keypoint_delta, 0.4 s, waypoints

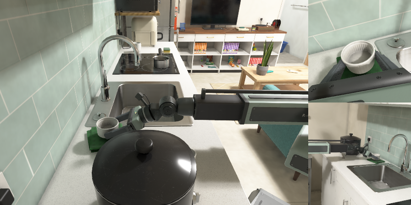R -179 494 686, -91 42 2, 2 -1 100, 87. Camera 543, 0 48 88, 100 0 0

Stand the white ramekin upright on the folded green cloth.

R500503500501503505502504495
